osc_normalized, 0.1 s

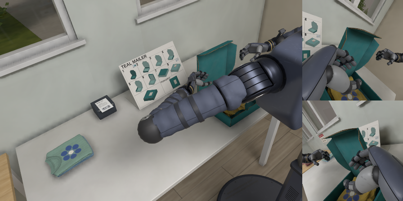R 467 -186 247, -36 87 -34, 86 45 23, 34, tips 15 22 125, 21 72 125, 4 71 125, -12 72 121, -27 74 110. L 427 105 246, -10 -93 -34, -95 19 -23, 34, tips 15 -23 124, 21 -71 125, 4 -71 125, -12 -72 122, -27 -74 109. Base. Camera -322 664 902, 74 -24 -63, -41 -90 -14

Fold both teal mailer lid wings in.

[0.040, -0.028, 0.024, 0.004, 0.067, 0.012, 0.29, 0.000, 0.000, 0.000, 0.000, 0.000, 0.000, 0.000, 0.000, 0.000, 0.000, 0.000, 0.000, 0.000, 0.000, 0.000, 0.029, 0.037, 0.023, -0.022, 0.072, -0.019, 0.29, 0.000, 0.000, 0.000, 0.000, 0.000, 0.000, 0.000, 0.000, 0.000, 0.000, 0.000, 0.000, 0.000, 0.000, 0.000, 0.000, 0.000, 0.000]
